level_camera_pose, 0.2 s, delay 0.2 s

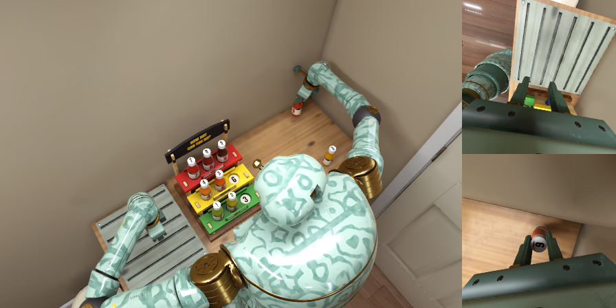R 286 1281 1007, -23 96 14, 51 0 86, 27. L -259 1184 377, 1 100 0, -56 1 83, 39. Base. Camera 2168, -1 87 49, 100 1 0
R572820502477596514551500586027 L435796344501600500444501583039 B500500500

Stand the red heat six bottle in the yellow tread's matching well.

R560811483474596507525500597017
